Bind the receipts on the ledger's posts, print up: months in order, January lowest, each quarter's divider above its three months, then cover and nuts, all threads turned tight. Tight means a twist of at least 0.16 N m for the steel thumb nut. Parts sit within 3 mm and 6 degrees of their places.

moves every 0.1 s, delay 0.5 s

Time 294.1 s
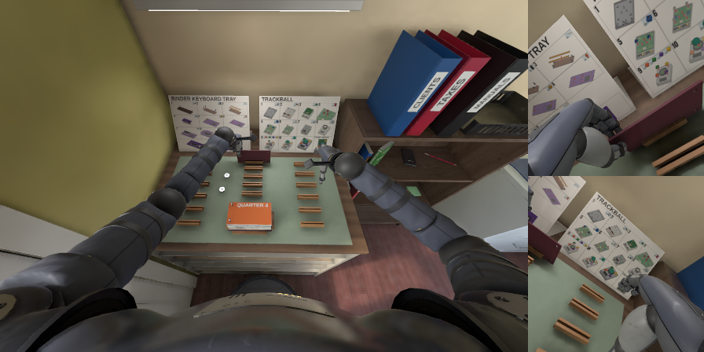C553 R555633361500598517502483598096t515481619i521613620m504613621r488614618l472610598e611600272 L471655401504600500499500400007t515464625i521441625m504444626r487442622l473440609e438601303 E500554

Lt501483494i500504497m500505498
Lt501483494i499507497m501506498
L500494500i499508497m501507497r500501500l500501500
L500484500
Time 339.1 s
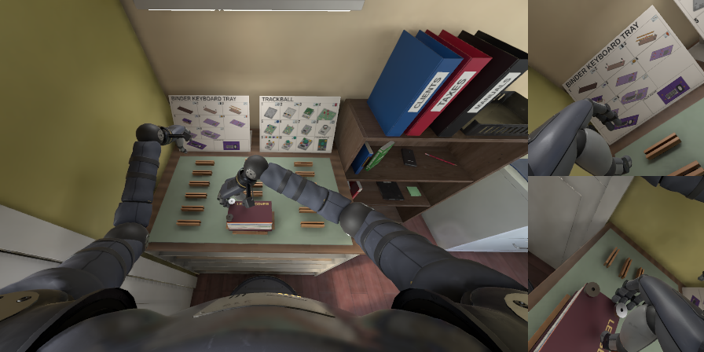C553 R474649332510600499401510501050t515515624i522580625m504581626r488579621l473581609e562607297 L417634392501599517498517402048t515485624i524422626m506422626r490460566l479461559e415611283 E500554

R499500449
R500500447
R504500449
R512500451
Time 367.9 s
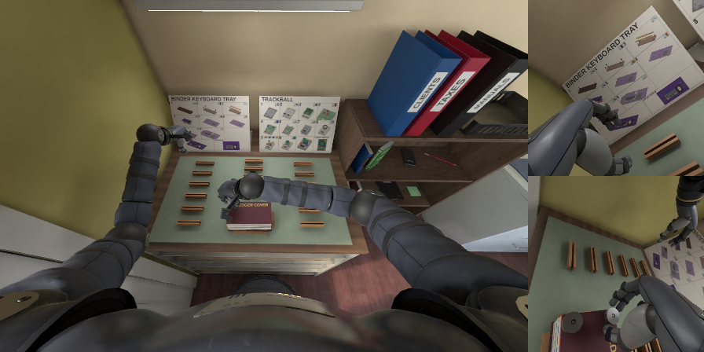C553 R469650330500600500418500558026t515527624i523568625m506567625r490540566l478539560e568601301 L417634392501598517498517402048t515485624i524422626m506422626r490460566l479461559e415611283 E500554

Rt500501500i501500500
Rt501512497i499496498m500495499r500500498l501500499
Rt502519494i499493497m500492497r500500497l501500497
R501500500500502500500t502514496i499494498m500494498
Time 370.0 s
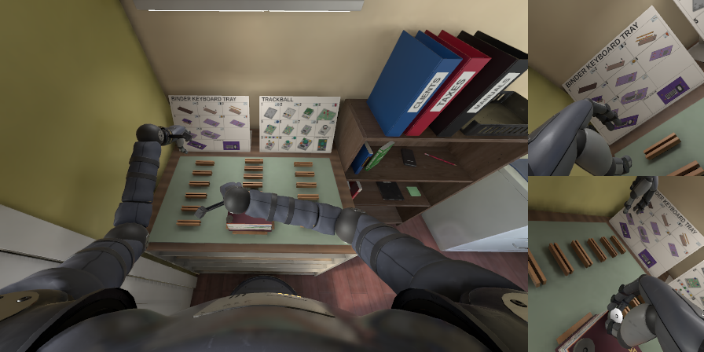C553 R469650330499600499460500591012t518535623i523559624m506566625r490541557l478541551e559610293 L417634392501598517498517402048t515485624i524422626m506422626r490460566l479461559e415611283 E500554

hold
Ri500501500m500501500
Rm500498500
hold
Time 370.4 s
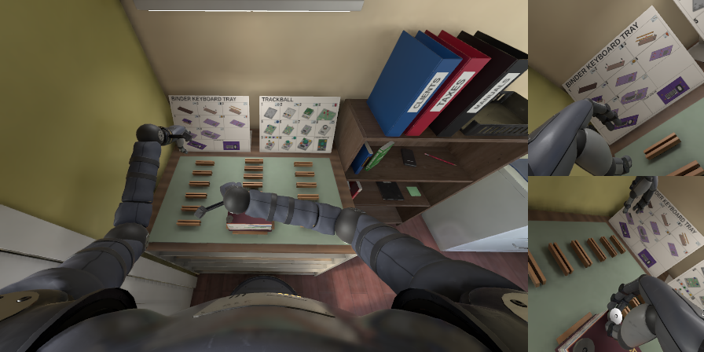C553 R469650330499600499460500592019t512531623i525561624m506568625r490541557l478541551e559610293 L417634392501598517498517402048t515485624i524422626m506422626r490460566l479461559e415611283 E500554

hold
R501500501t505503501i499498501m500495500r500499509l501498508
Rm500495500
R501500501t504504501i499497501m500495500
Rt502504499i499498499m500497499
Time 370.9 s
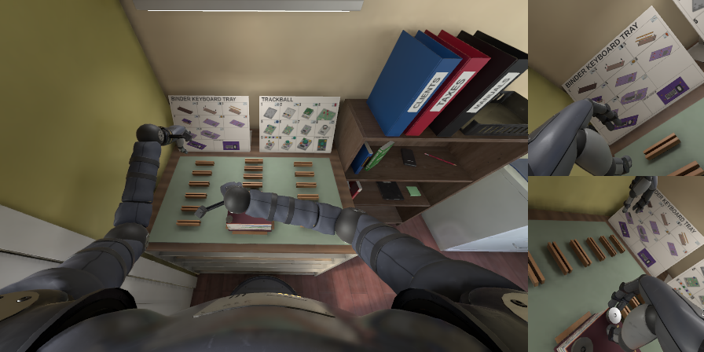C553 R469650330500600499460500592024t510528623i525565624m506570625r490541557l478541551e559610293 L417634392501598517498517402048t515485624i524422626m506422626r490460566l479461559e415611283 E500554

Rt502516495i499493497m500492496r500500498l500500499
Rt503527489i498488495m499487494r500500497l500500497
Rt503529488i498486495m499486493
R500500500t501522492i499489497m500489495r500500497l501500497
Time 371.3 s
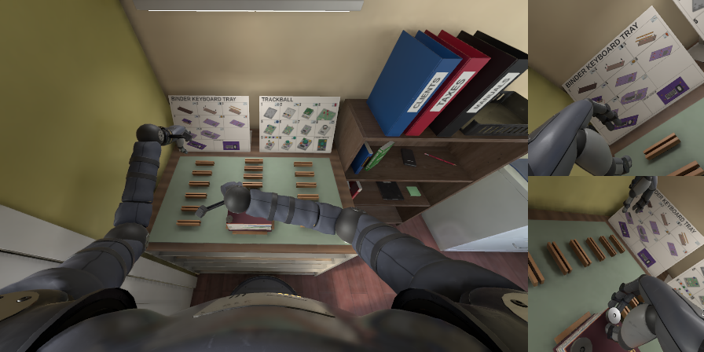C553 R469650330499600499460500592021t513529624i524564625m506566626r490540564l479539557e559610293 L417634392501598517498517402048t515485624i524422626m506422626r490460566l479461559e415611283 E500554

Rt501520493r500500497
Rt500519493i499491497m500490496l501501498
R500500500500501500500t501524491i498489496m499488495r500500497l500500498
R500500500500509499500t501527489i497487496m499486495l500500498
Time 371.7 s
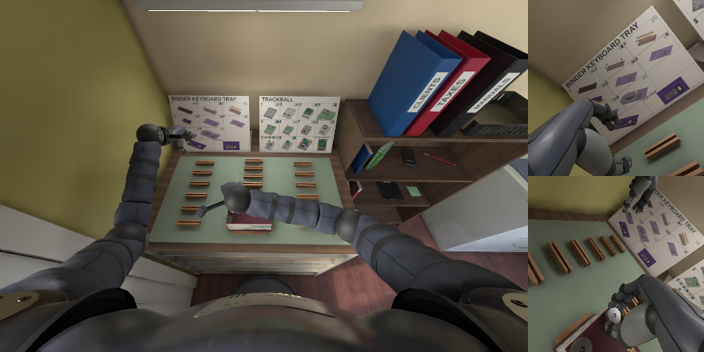C553 R469651330500600499460501592017t515532624i523563625m506564625r490540563l479539557e559610293 L417634392501598517498517402048t515485624i524422626m506422626r490460566l479461559e415611283 E500554

R500500500500518499500t501529488i497487495m499486494r500501497l500500498
R501500500500522500500t501521492i498491497m500489495l500501498e482505494
R502500500500522500500t502519493m500489495
R502500500500519500500t505522492m500486494r499501499l500501499e484499499 L501499500
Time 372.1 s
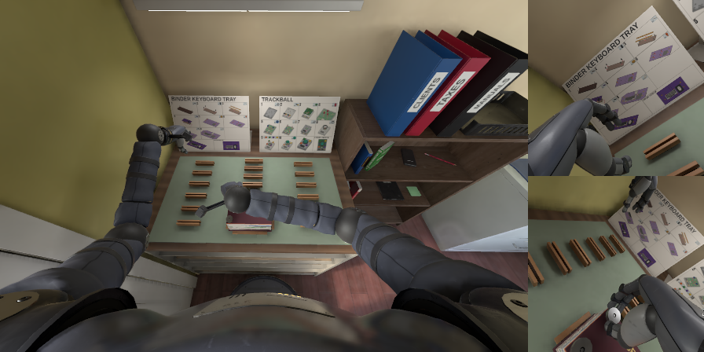C553 R469651330499600499460500592017t515531624i524562625m506564625r490540560l479540554e559610293 L417634392501598517498517402048t515485624i524422626m506422626r490460566l479461559e415611283 E500554

R502500500500517500500t507524491i498490497m499484494l500501499e487495505
R503500500500514499500t509527489i498489496m498482492r500501499e490494506 L502499500
R504500500500510499500r500502499
Rt511527489m498481492
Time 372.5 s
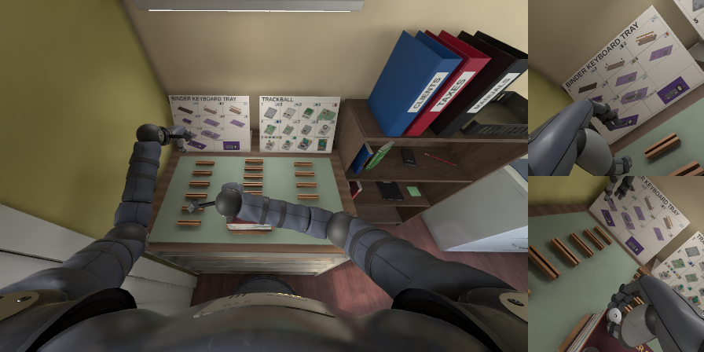C553 R469651330500600499485501599016t510532623i524561625m506565625r490541557l479540552e554612291 L417634392501598517498517402048t515485624i524422626m506422626r490460566l479461559e415611284 E500554

R503499500500502500500e500498503
hold
L500500499
R502500500t508520493i497492497m500487495
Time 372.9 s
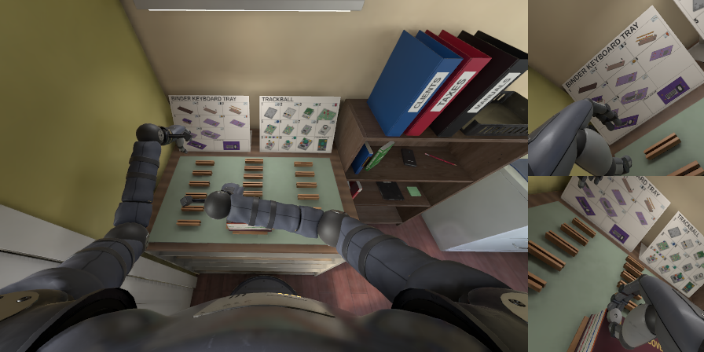C553 R469650330500600500508500600015t508533623i524559624m506566625r490542556l478541551e548611291 L417634392501598517498517402048t515485624i524422626m506422626r490460566l479461559e415611283 E500554

Rt503507498i499497499m500496498
Rt500499500i500501500m500501500 L501499500
Rt500498500i500502500m500502500
Rt501497500i500503500m500503500
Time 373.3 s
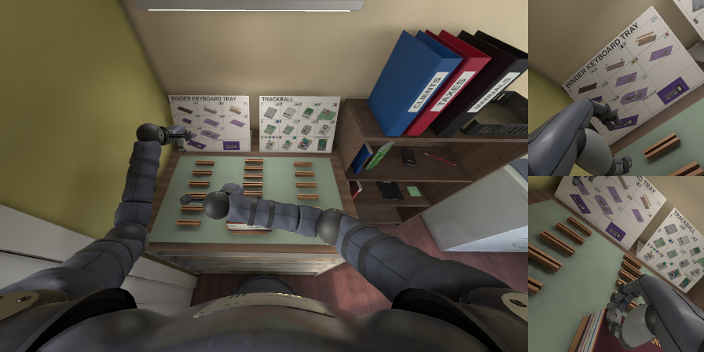C553 R469650330499600500511500599014t509533623i525560624m505565625r490543556l478542551e547610292 L417634392501598517498517402048t515485624i524422626m506422626r490460566l479461559e415611284 E500554

Rt501497500i500503500m500504500
Ri500503500m500501500
Rm500499500
hold
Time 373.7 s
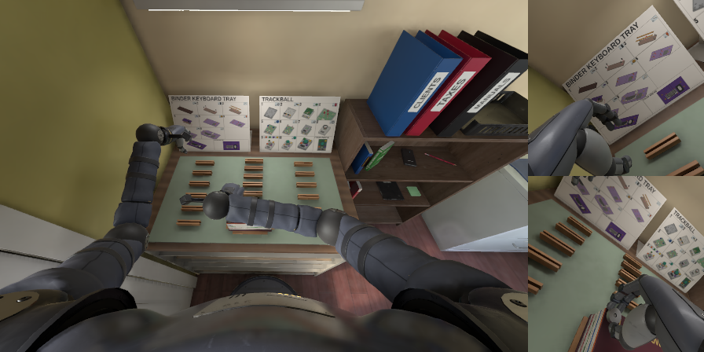C553 R469650330499600500511500599017t508531623i525561625m505566625r490543556l478542551e547610292 L417634392501598517498517402048t515485624i524422626m506422626r490460566l479461559e415611283 E500554

hold
Rt502491501i499508500m500507500r500499502l500499501
Rt504490501m501507500r500498506l500498505
Rt505492501i499507501m501506500r500499504l500499504
Rr500497504l500500504
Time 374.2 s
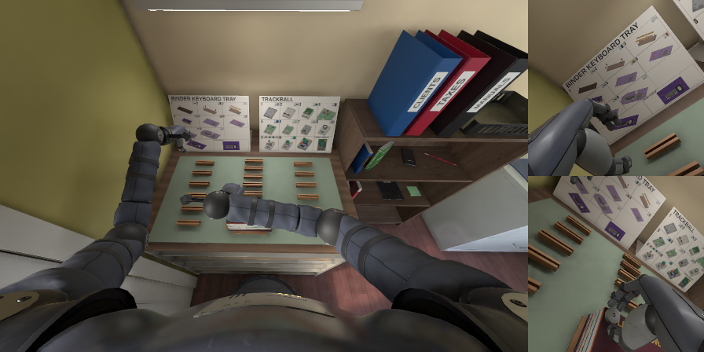C553 R469650330500600500511500599024t509528623i525566625m505568625r490543556l478542551e547610292 L417634392501598517498517402048t515485624i524422626m506422626r490460566l479461559e415611283 E500554

Rt502499500r500498504l501499504
Ri499501500l501499504
R500497500500496500500e504495506
R500491500500488500500r500501502e512491512
R501487495500482500500l500500501e517491511
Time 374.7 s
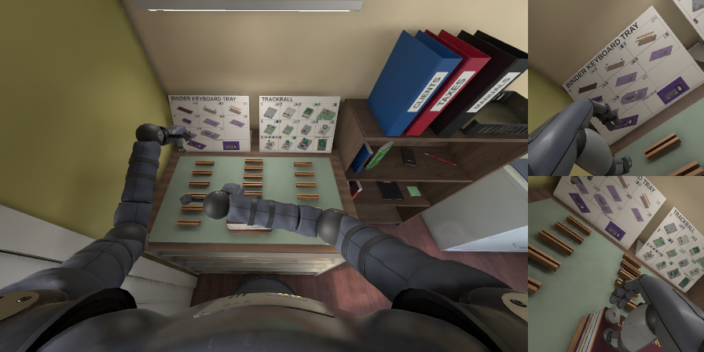C553 R469650330500600500511500599039t512520624i524574625m506575625r490541560l478540555e547610292 L417634392501598517498517402048t515485624i524422626m506422626r490460566l479461559e415611283 E500554

R501486485500481500500e518495507
R500489476500481500500
R499497469500481500500
R499502471500481500500
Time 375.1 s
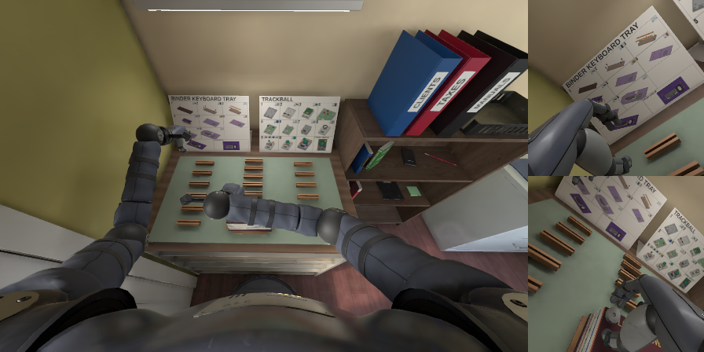C553 R469650330500600500509500600041t514519624i524575626m506575625r490539564l479539559e547609293 L417634392501598517498517402048t515485624i524422626m506422626r490460566l479461559e415611283 E500554

R500503479499481500500
R500501488499474500500e521489509
R500500496500461500500e529478518
R501500500500452500500e530469523
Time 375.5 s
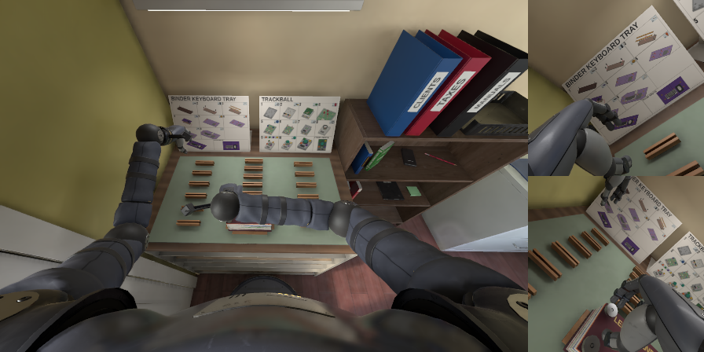C553 R469645324500600500481500598041t514519624i523576626m506575625r490540566l478539560e555607296 L417634392501599517498517402048t515485624i524422626m506422626r490460566l479461559e414611283 E500554

R501500500499449500500
R500499500499451500500
R500499501499456501500
R500499502499460501500
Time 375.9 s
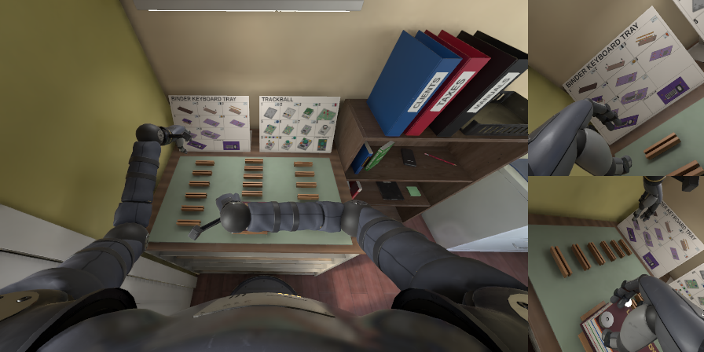C553 R469645315500600500449500586041t514519624i523576626m506575625r490540566l478539560e562606298 L417634392501598517498517402048t515485624i524422626m506422626r490460566l479461559e415611284 E500554

R500499502500462501500
R499499502500462500500
R499500501499461500500
R500500500499457500500
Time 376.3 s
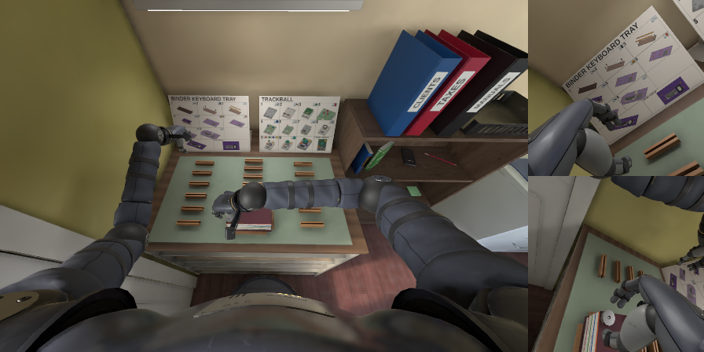C553 R469646314502600500404501529041t514519624i523576626m506575625r490540566l478539560e571591308 L417634392500598517498517402048t515485624i524422626m506422626r490460566l479461559e414611283 E500554

R500500499500452501500
R499499499500450501500
R499499500500449500500
R499499500500448500500
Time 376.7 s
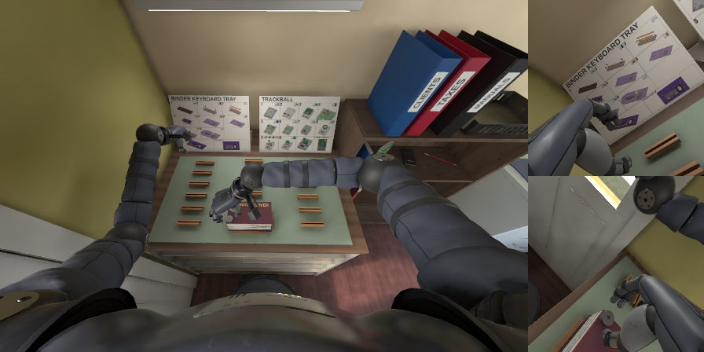C553 R469646315501600501404501471041t514519624i523576626m506575625r490540566l478539560e568581314 L417634392500598517498517402048t515485624i524422626m506422626r490460566l479461559e414611283 E500554

R500500500500453500500
R500500500501472499500
hold
hold
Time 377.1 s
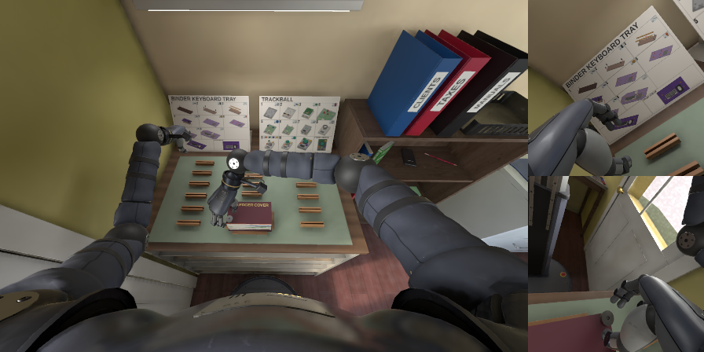C553 R469646314500600500446500416041t514519624i523576626m506575625r490540566l478539560e552582314 L417634392500598517498517402048t515485624i524422626m506422626r490460566l479461559e414611283 E500554

hold
R501500500
Ri500499500m500499500
R500504500t501509501i500490500m500490500
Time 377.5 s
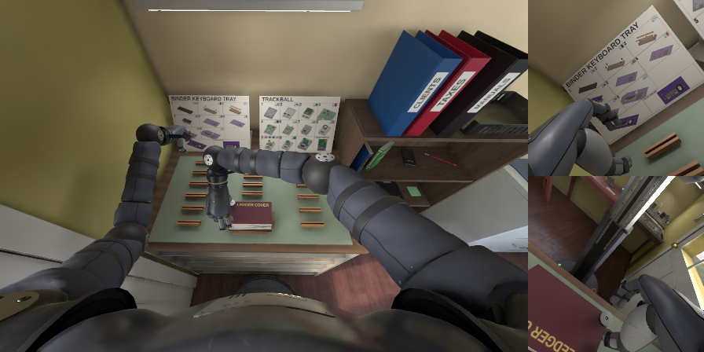C553 R469645314500600500506500400041t514519624i523576626m506575625r490540566l478539560e535579312 L417634392501598517498517402048t515485624i524422626m506422626r490460566l479461559e415611283 E500554

R500511499t501504500i500497500m500498500
R501513499t502517496i499491498m500492497r500500498l501500498e497511494
R501510500t500505500i500494500m500494500r500500501l501500500e498511494
R500506500t500501500i501496500m500496500r500500501e499507497
